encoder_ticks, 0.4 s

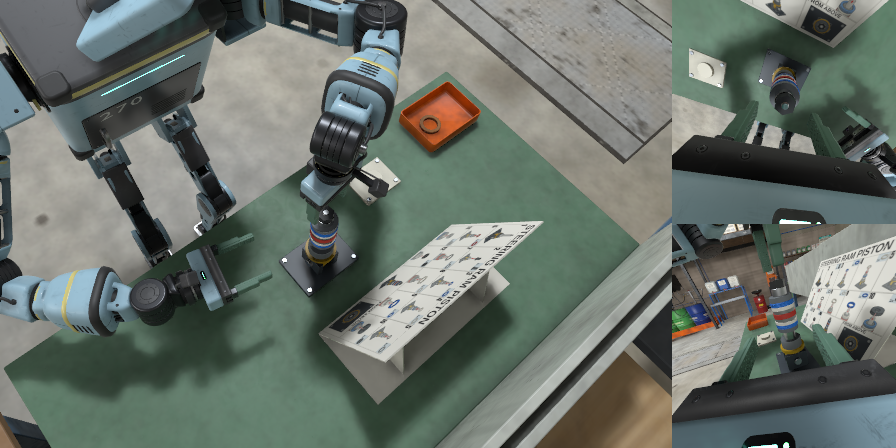R joints 66 37 -58 101 136 -28 100, 505 -2 976, 19 98 0, 98 -19 -1, 76. L joints 123 30 -84 88 99 -101 -109, 530 144 1077, -1 -1 -100, 20 -98 1, 69. Torso joints 433. Camera 877 -201 1989, -30 33 -90, 61 78 8
2796,2468,1383,3191,3594,1727,3181,76,3450,2387,1097,3053,3172,900,813,69,433

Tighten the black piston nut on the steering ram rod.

2795,2468,1384,3191,3594,1726,3180,76,3534,2503,1085,3180,3261,874,839,69,433
